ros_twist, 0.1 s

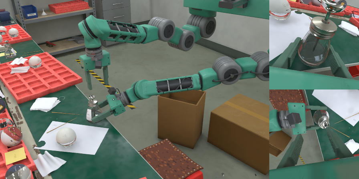R 665 -307 154, 0 0 -100, 97 -25 0, 64. L 709 -316 21, 81 -48 -35, -51 -86 0, 69. Base. Camera 1262 504 690, -61 -62 -49, -69 72 -4

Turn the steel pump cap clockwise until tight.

right_twist: {linear: {x: 0.000, y: 0.000, z: 0.000}, angular: {x: 0.00, y: 0.00, z: 0.00}}
right_gripper: {position: 0.064}
left_twist: {linear: {x: 0.014, y: 0.002, z: -0.020}, angular: {x: 0.00, y: 0.00, z: 0.00}}
left_gripper: {position: 0.084}
cmd_vel: {linear: {x: 0.000, y: 0.000}, angular: {z: 0.00}}
